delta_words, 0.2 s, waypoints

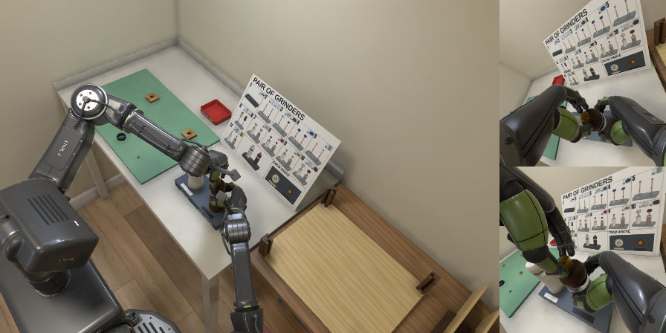R -26 1004 695, -62 57 53, 65 0 76, 41, tips 15 18 124, 23 74 125, 5 74 125, -10 43 56, -22 42 51. L -31 929 698, 0 100 0, -36 0 -93, 28, tips 15 -25 125, 24 -68 126, 6 -68 125, -10 -40 63, -22 -40 57. Base. Camera 1113, 6 78 63, 100 -7 0

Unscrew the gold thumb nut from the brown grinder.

R away 1 close 15t502531491i498484496m501484495r500499500l501499501 L left 2 down 1 cw 27 close 1t500500500i500500500m500499500r500500502l500500502 B500500500
